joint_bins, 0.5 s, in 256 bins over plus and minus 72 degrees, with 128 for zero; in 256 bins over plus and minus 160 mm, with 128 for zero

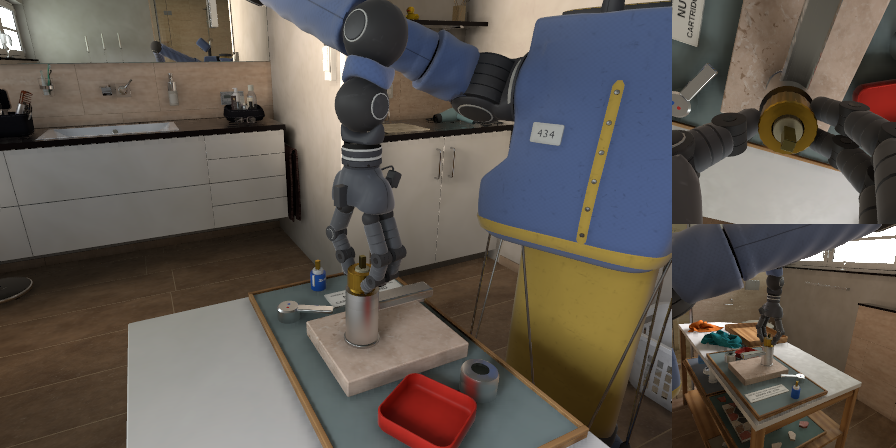R joints 122 36 -118 127 -69 16 93, 604 -156 911, -1 0 -100, 11 99 0, 38, tips 0 -29 175, 15 31 177, -15 31 177. Torso joints 565. Camera 1077 259 1231, -66 -66 -35, -70 71 -1

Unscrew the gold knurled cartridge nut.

131 127 124 128 132 129 37 39 128 128 127 128 128 128 128 128 128 127
